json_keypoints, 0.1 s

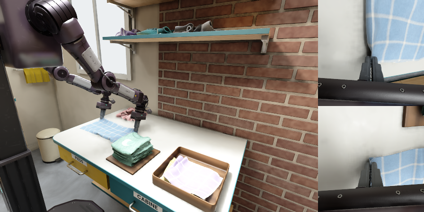R 492 -184 26, -32 0 -95, -95 -1 32, 2. L 492 178 25, -32 -1 -95, -95 0 32, 2. Base. Camera -241 -862 530, 79 53 -32, 56 -83 1
{"right": {"points": [531.0, -184.1, 139.8, 502.5, -184.4, 22.8, 481.7, -184.5, 29.9]}, "left": {"points": [530.8, 178.5, 139.0, 481.8, 177.9, 28.9, 502.6, 177.8, 21.8]}, "base": [0.0, 0.0, 0.000]}

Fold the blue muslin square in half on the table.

{"right": {"points": [532.0, -184.0, 139.1, 502.2, -184.3, 22.4, 483.3, -184.4, 29.0]}, "left": {"points": [531.2, 178.4, 138.9, 482.8, 177.8, 28.6, 501.7, 177.7, 22.1]}, "base": [0.1, -0.1, 0.000]}
